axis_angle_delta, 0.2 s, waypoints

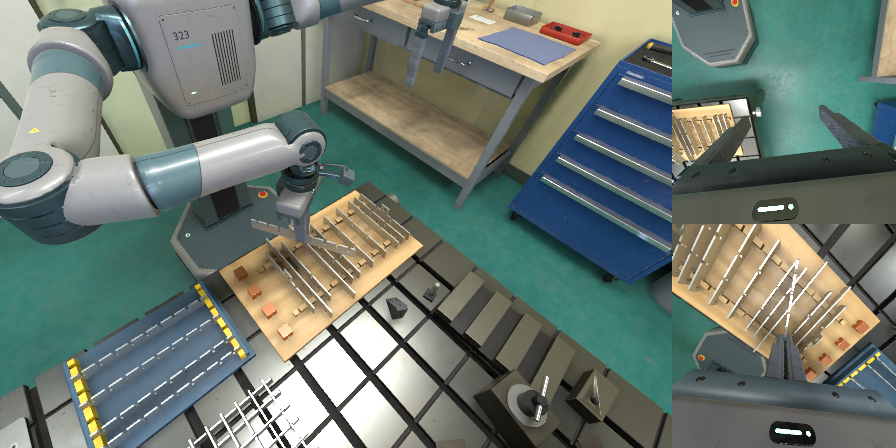R 584 -80 112, 0 1 -100, 49 -87 0, 3. L 480 449 300, 0 0 -100, 0 100 0, 128. Base. Camera 907 -340 662, -42 48 -77, 69 72 8

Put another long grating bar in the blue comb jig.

right position: -1.8 -7.5 0.0; rotation: -0.02 0.04 1.00 12.5; gripper: 0.0
left position: 0.0 0.0 0.0; rotation: 0.99 -0.12 0.00 0.1
base: 0.0 0.0 0.0
